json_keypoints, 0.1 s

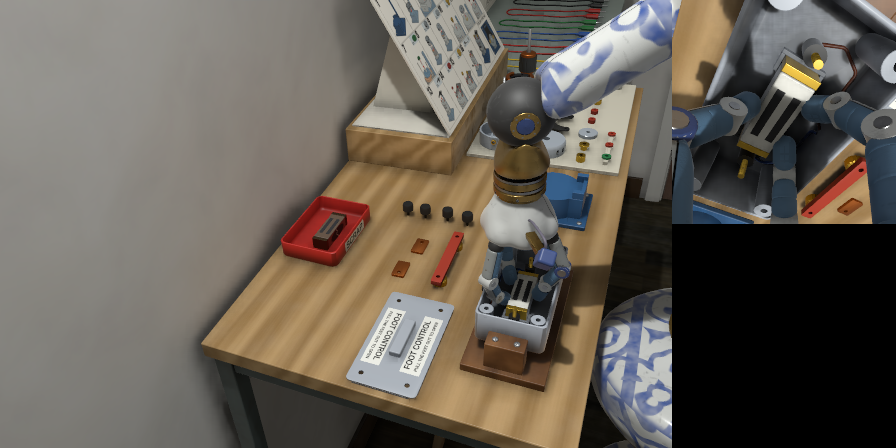R 334 103 59, -4 0 -100, 100 0 -4, 31, tips 0 -27 147, 19 11 146, -19 11 146. Base. Camera 235 748 638, 39 -71 -59, -90 -42 -10
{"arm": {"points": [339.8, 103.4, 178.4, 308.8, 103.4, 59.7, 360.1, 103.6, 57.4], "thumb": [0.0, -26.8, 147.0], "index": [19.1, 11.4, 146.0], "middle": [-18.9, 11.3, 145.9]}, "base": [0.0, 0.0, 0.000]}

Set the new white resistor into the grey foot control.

{"arm": {"points": [339.8, 103.5, 179.2, 307.9, 103.5, 60.5, 361.0, 103.7, 58.2], "thumb": [0.0, -27.2, 146.9], "index": [20.6, 12.0, 146.0], "middle": [-20.3, 11.9, 145.9]}, "base": [0.0, 0.1, 0.000]}
